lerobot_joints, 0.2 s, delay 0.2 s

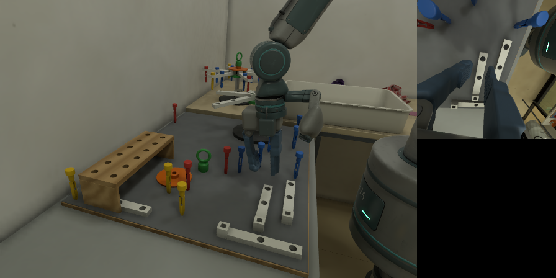R joints -10 25 124 4 39 -71, 427 80 90, -14 2 -99, -96 22 14, 29. Torso joints 142. Base. Camera 485 648 409, 15 -90 -41, -98 -18 3
{"j1.pos": -9.9, "j2.pos": 25.3, "j3.pos": 123.7, "j4.pos": 4.1, "j5.pos": 38.8, "j6.pos": -70.5, "grip.pos": 32, "t1.pos": 141.6, "forward.pos": 0.0, "left.pos": 0.0, "turn_left.pos": 0.0}

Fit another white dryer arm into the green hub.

{"j1.pos": -14.7, "j2.pos": 28.5, "j3.pos": 124.6, "j4.pos": 5.6, "j5.pos": 34.2, "j6.pos": -71.7, "grip.pos": 32, "t1.pos": 141.6, "forward.pos": 0.2, "left.pos": 0.2, "turn_left.pos": 0.0}
